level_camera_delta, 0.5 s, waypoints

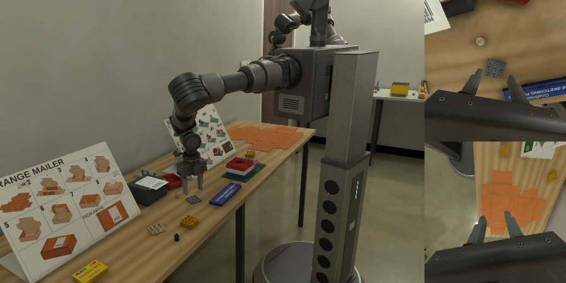R 344 234 1770, 0 100 0, -96 0 28, 40. L -92 582 1132, 0 100 0, 84 0 54, 55. Base. Camera 633, -1 32 95, 100 3 0

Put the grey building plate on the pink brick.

R500500500 L501537500 B500500500
